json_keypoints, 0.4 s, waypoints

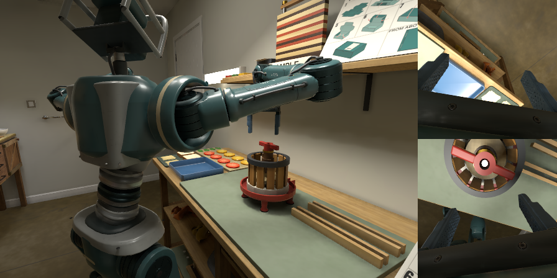R 434 -258 322, 0 -1 -100, 8 -100 1, 90. L 302 359 353, 0 0 -100, 0 100 0, 110. Base. Camera -351 -561 461, 80 56 -20, 57 -82 -2
{"right": {"points": [433.1, -257.3, 441.8, 429.4, -203.2, 321.4, 438.0, -312.9, 322.1]}, "left": {"points": [302.2, 359.0, 473.2, 302.1, 423.7, 353.0, 302.3, 293.7, 353.3]}, "base": [0.0, 0.0, 0.000]}

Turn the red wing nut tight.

{"right": {"points": [343.7, -251.4, 441.8, 339.9, -197.4, 321.4, 348.6, -307.0, 322.1]}, "left": {"points": [301.2, 358.4, 473.3, 301.2, 423.2, 353.2, 301.4, 293.2, 353.4]}, "base": [0.3, -0.1, 0.001]}
